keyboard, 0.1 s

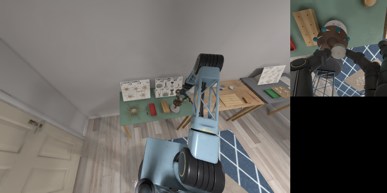R 450 967 707, 0 100 0, 100 0 -7, 33, tips 0 -30 176, 30 100 174, 0 27 178, -30 100 173. Base. Camera 2009, 0 79 61, 100 0 0

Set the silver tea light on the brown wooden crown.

> a5 f7 x15
